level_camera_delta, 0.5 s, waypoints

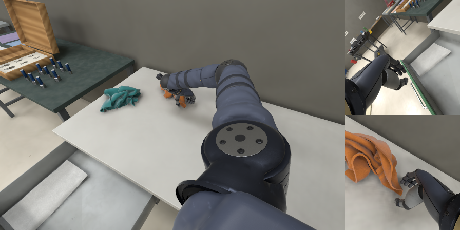R 62 594 711, 4 100 3, 79 -5 62, 49, tips 15 15 124, 21 79 126, 4 79 125, -13 80 122, -28 82 109. L -473 459 70, -7 100 6, 77 9 -63, 13, tips 15 -33 124, 21 -60 125, 4 -61 125, -12 -61 122, -28 -63 109. Base. Head -58 44. Camera 1421, 0 70 72, 100 0 0

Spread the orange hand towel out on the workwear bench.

R500506500500500500501t500499500i500500500m500500499r500500500 L500501500500500500501t500500500i500500500m500500500l500499500 B500500500 E501500
